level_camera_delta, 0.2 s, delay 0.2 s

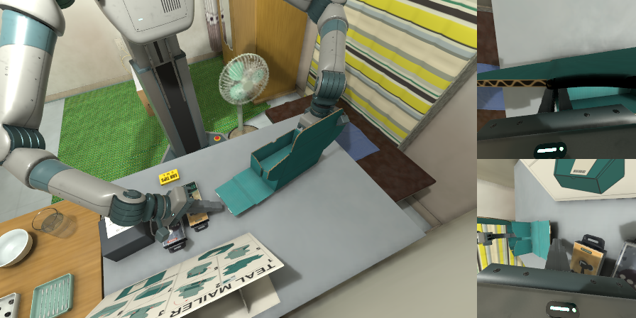R -104 626 286, 72 63 28, -59 77 -23, 0. L 219 628 514, -7 100 -5, -80 -9 -59, 9. Base. Camera 661, -5 80 60, 100 6 0

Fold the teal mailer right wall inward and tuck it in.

R535482524504498488518 L500500499502500498491 B500500500
